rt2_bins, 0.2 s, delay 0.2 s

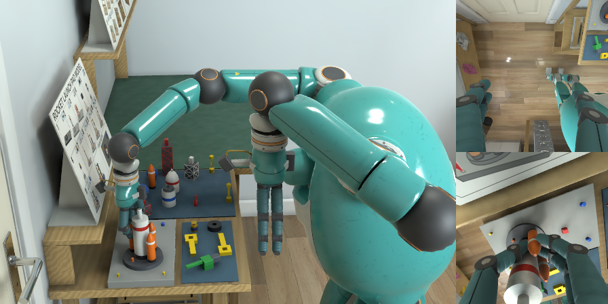R 563 -1 92, -1 -3 -100, -25 -97 3, 10, tips 0 -13 144, 12 15 146, -12 14 146. L 259 391 369, 0 0 -100, 0 -100 0, 126, tips 0 75 145, 12 -74 147, -12 -74 147. Base. Camera 337 1277 941, -1 -90 -44, -100 1 0

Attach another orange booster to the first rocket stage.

0 128 128 128 128 128 128 216 128 127 128 128 129 128 128 129 128 128 128 128 128 128 128 0 128 128 128 128 128 128 128 128 128 128 128 128
